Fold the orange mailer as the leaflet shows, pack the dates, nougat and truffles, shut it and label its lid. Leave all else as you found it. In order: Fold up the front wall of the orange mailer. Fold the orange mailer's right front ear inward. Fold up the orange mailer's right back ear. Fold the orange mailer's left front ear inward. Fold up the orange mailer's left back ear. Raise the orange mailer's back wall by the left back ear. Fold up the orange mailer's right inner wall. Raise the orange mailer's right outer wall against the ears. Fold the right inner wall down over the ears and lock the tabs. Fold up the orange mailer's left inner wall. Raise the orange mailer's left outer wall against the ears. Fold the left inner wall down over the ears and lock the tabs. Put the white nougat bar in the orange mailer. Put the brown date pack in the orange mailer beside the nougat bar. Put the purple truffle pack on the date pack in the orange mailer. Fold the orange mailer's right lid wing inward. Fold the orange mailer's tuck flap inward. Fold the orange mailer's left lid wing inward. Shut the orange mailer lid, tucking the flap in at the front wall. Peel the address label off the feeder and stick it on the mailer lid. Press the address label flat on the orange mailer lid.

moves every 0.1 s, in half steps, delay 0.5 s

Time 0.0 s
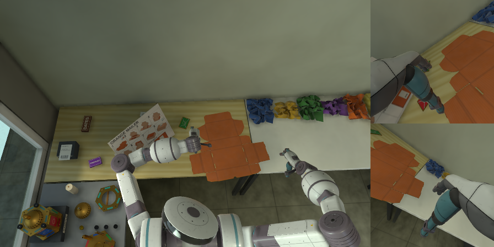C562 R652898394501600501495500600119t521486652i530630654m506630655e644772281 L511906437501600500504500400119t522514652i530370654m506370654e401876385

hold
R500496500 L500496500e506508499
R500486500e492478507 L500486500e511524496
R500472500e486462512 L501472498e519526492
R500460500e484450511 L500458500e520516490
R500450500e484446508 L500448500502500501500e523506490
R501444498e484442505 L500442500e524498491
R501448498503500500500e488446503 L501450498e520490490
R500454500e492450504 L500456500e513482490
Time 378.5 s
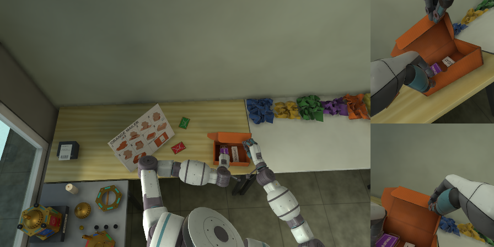C562 R592886423469563571503426567000t521554653i530567654m505563654e664883268 L559924405502598521491522403000t521444651i530427654m506427653e440869378

R503502482482502494500t500490500i500508500m499509500 L500498500t500502500i500497500m500497500
R502516487484504491500t500485500i500512500m500511500e513464512 L500484500t500510500i500493500m500493500e502490507
R504514488486504489500t500487501m500512501e511468516 L500464500t500515501e502480511
R504512488484504491500i500504500e508476513 L500454500t500512501i500497500m500497501e502478511
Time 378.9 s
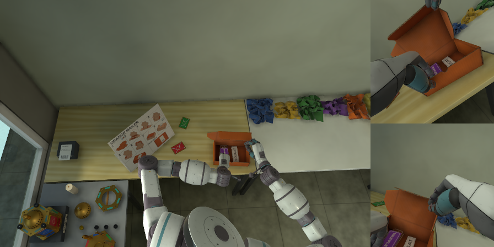C562 R594879418469574560504438578000t521552652i530568655m506563654e675865270 L559924405502598521491521403001t521447652i530426655m506426654e440869378

R502516487484504491500i500501500 L500450497t500507501m500499501e500480510
R502514487484504491500 L499432502t500506501i500497500m500496501e500472513
R502514487486504489500 L499410504t500508500i500494500m500493500e501462518
R504514488486504489500 L498398503t500507500i500495500m500495500e502456521
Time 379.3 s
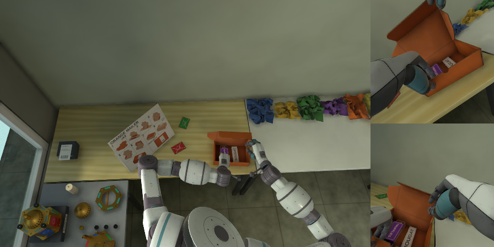C562 R595880414475581553503446584017t521539653i530578654m506575654e679857273 L559920405502598521491521403015t521455652i530420655m506420654e440867380

R502516487484504491500 L496400502500500500500i500498500m500498500e500456520
R502512487484504491500 L487406508501500496500m500501500e486458515
R501516488484504488500 L475420514500502493500e464464505
R500516490486504489500 L458448519503504482500e426480485
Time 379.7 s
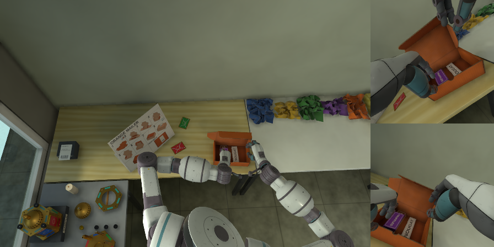C562 R596883411482588544503455589022t521537653i530579654m506579655e679854275 L559906406502598521491521403029t521465653i530416655m505416655e440861382

R499514492486504489500 L448472523506506472500e393490463
R497518490484504491500 L438494526507508468500
R496518492484504491500 L435502534508510466500
R499524492487504490500 L437506548507508468500
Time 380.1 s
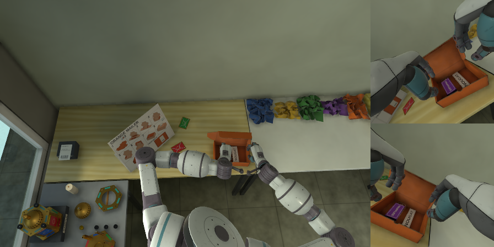C562 R597887408490593535503465594022t521537653i530579654m506579655e679852278 L556886407505598521491522403034t521469653i530414655m505414655e437852385

R496528492489504492500 L442506561507508470500e393484436
R495536494 L449504579506506475500
R492544494 L454506593505506476500
R488550496 L457508598505506476500
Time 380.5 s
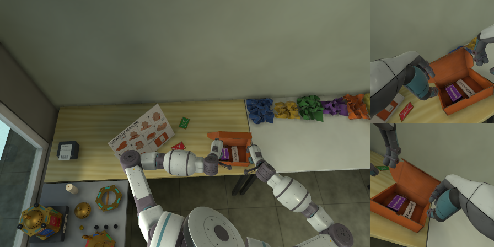C562 R597890406497597525504475597022t521537653i530579654m506579655e678851283 L545882413526593525491529405034t521469653i530414655m506414654e413851376

R486550499 L459506599505506476500e463492473
R484548501e488522506 L460506600505506476500e474494481
R484548501e489520504 L459512599506504479500e485502484
R486546502e488522503 L463530587504504481500e494518485
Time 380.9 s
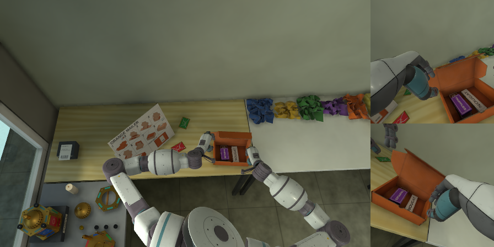C562 R596897404501598521505479598022t521537653i530579654m506579655e676854285 L535882428544586527492534406034t521469653i530414655m506414654e396848365

R486544499e488524503 L469548572504504485500e501528488
R491530498 L482542541503502490500e503526492
R497510500
L500502500
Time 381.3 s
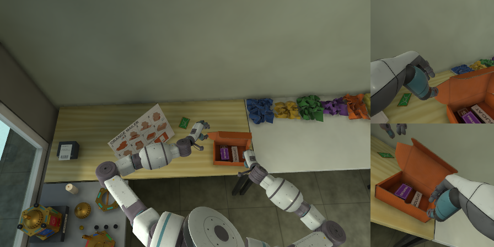C562 R593907404501598521505479598022t521537653i530579654m506579655e674859286 L528883449557577528494538408034t521469653i530414655m506414654e390846360

hold
hold
hold
R500498500 L500502503
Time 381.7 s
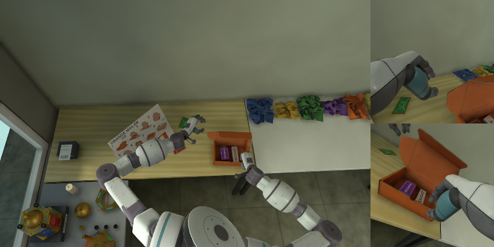C562 R591913405501598521505479598022t521537653i530579654m506579655e672862286 L524889458564572528495540409034t521469653i530414655m505414654e390850359

R501498498 L500502503
hold
R501500498
hold
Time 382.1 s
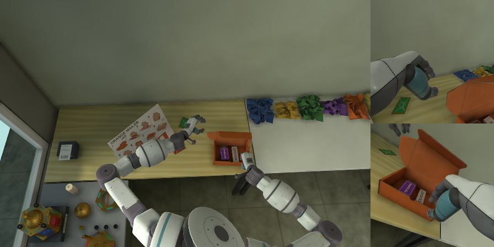C562 R591913404501598521505479598022t521537653i530579654m506579655e672862286 L524889458564572528495540409034t521469653i530414655m505414654e390850359

hold
R500514507 L511506496
R499528512500498500500 L522512491502498501500
R499538512 L530516490
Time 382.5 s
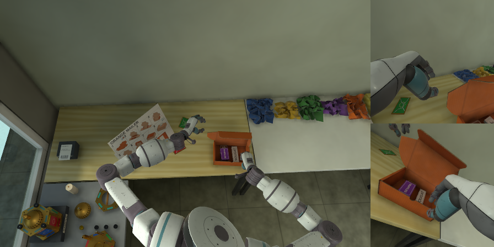C562 R591913404501598521505479598022t521537653i530579654m506579655e672862286 L524889458564572528495540409034t521469653i530414655m505414654e390850359

R500538507 L530516490
R499534502 L527516490503500500500
R498528499 L526516489
R500516500 L516508495
L507504498
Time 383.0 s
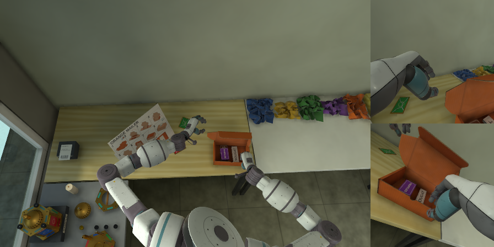C562 R591917406500598520504480598022t521537653i530579654m506579655e671864286 L527891457563572529496541409034t521469653i530414655m505414654e393854359

hold
hold
Lt501501501
hold
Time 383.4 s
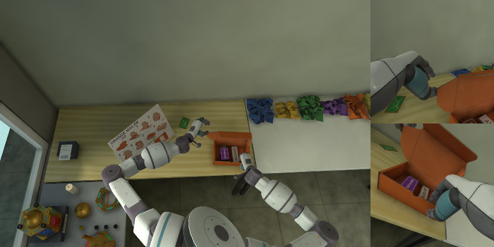C562 R591923406501598521504479598022t521537653i530579654m506579655e670867285 L532894455563571530496542409034t521469653i530414655m505414654e396858360

L501500498
Lt502501500
L501498498
hold
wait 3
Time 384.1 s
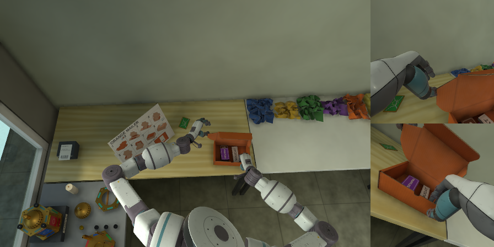C562 R591924406501598521504479598022t521537653i530579654m506579655e670867285 L532894455563571530496542409035t521469654i530414655m505414654e396858360

Rt500505500i500497500m500496500
Rt500506500i500496500m500495500
Rt500506500i500495500m500495500
Rt500505500i500495500m500494500
Rt500505500i500495500m500495500
Rt500505500i500495500m500494500
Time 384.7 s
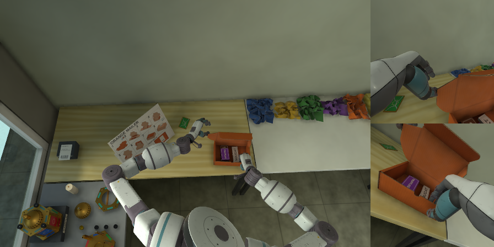C562 R591924406501598521504479598021t521537653i530579654m506578655e670867285 L532894455563571530496542409035t522470653i530414655m505414654e396858360

Rt500505500i500495500m500494500
Rt500500499i500495500m500495500
Ri500495500m500499500
Rt501512496i500494497m500496497 Lt501500499
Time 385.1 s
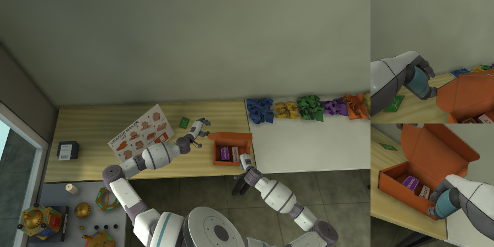C562 R591924406501598521504479598007t521544653i530573655m506571655e670867285 L532894455563571530496542409035t522470653i530414655m505414654e396858360

Rt503524492i499488495m501493496
Rt504532487i499484492m501490495
Ri499483492m501490495
R500502500t504529488 L503500490502500501500t500502501
